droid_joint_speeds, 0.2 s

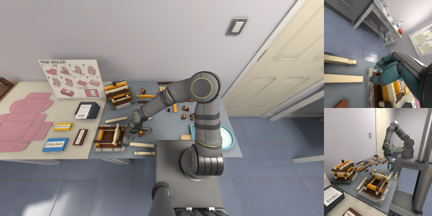R joints 1 40 60 126 11 23 -103, 175 345 105, 9 13 -99, -76 65 1, 22, tips 13 22 105, 18 57 105, 4 57 106. Torso joints 587. Base. Head 0 58. Camera 8 159 745, 53 0 -85, 0 -100 0

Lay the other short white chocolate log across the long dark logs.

[-0.03, 0.09, -0.04, -0.04, -0.25, 0.44, -0.24, 0.72, 0.000, 0.000, 0.000, 0.000, 0.000, 0.000, 0.000, 0.000, 0.000, 0.000, 0.000, 0.000, 0.00, 0.00, 0.00]
